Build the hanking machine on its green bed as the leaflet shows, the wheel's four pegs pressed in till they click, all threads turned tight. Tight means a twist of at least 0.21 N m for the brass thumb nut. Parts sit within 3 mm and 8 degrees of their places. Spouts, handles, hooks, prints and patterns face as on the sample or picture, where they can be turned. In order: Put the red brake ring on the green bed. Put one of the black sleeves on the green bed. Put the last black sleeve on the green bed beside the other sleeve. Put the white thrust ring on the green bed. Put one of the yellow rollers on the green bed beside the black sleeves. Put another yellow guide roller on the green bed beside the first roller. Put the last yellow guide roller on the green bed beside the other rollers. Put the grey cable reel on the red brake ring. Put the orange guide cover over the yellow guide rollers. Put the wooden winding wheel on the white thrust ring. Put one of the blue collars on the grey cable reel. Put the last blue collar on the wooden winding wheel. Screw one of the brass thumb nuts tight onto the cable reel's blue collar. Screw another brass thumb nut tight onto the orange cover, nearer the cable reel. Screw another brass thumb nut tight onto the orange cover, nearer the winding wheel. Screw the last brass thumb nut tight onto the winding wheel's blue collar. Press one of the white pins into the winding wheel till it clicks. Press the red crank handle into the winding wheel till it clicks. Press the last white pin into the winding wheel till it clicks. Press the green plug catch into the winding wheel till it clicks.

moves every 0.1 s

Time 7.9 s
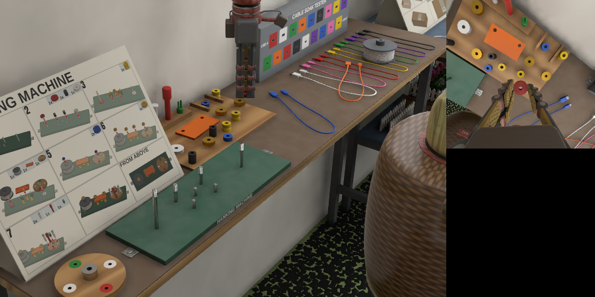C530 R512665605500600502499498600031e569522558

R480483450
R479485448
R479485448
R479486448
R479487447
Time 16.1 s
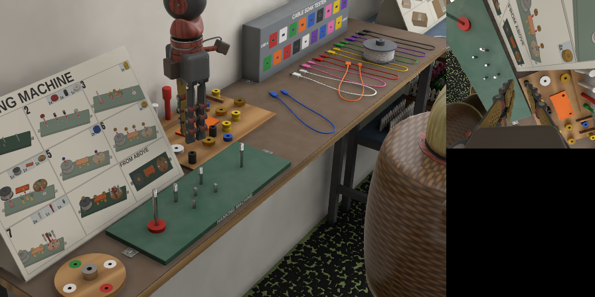C530 R483665553500600500443500582029e555522532

R507516520501497501500
R504514509
R502509503
Re489503503
hold
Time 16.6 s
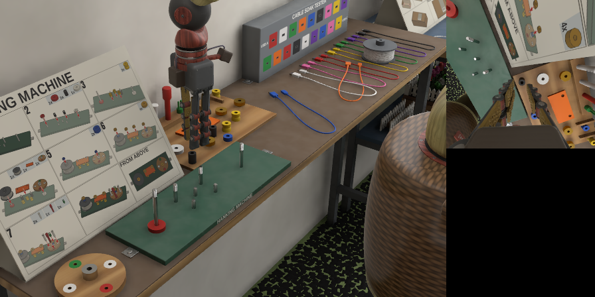C530 R484671557499600501442499581029e553525536

R501498500500500500500
hold
R500502500
R499508501
R498515501
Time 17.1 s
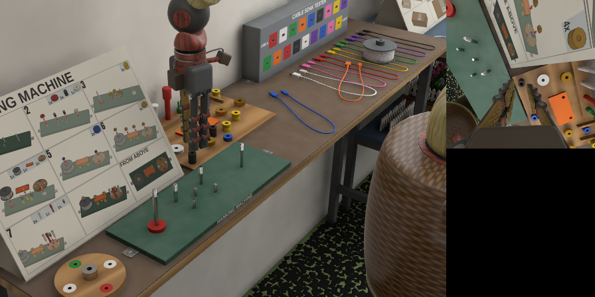C530 R484674557500600501441499581029e551526536

R499519501
R500518501
R501513501
R502506500
R502501500
